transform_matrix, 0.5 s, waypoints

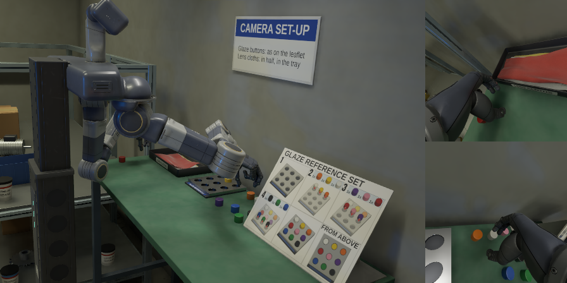R 566 -147 80, 8 0 -100, 79 -61 6, 44, tips 15 17 124, 23 76 125, 6 76 125, -10 40 66, -22 39 59. L 362 402 97, 9 -1 -100, -70 -71 -6, 43, tips 15 -18 125, 24 -76 126, 6 -76 126, -10 -40 66, -22 -39 60. Base. Camera -327 -1313 627, 51 82 -26, 86 -51 6
right matrix: 0.613 0.786 0.083 0.566 0.789 -0.615 0.003 -0.147 0.053 0.064 -0.997 0.080; gripper: 0.044; thumb: 0.015 0.017 0.124; index: 0.023 0.076 0.125; middle: 0.006 0.076 0.125; ring: -0.010 0.040 0.066; little: -0.022 0.039 0.059
left matrix: 0.708 -0.700 0.093 0.362 -0.703 -0.711 -0.005 0.402 0.070 -0.061 -0.996 0.097; gripper: 0.043; thumb: 0.015 -0.018 0.125; index: 0.024 -0.076 0.126; middle: 0.006 -0.076 0.126; ring: -0.010 -0.040 0.066; little: -0.022 -0.039 0.060
base: 0.000 0.000 0.000

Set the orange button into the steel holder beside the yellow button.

right matrix: 0.698 0.711 0.082 0.604 0.714 -0.700 -0.002 -0.128 0.056 0.060 -0.997 0.037; index: 0.023 0.077 0.125
left matrix: 0.708 -0.701 0.085 0.299 -0.703 -0.711 0.000 0.477 0.060 -0.060 -0.996 0.075; middle: 0.006 -0.076 0.125; little: -0.021 -0.039 0.060
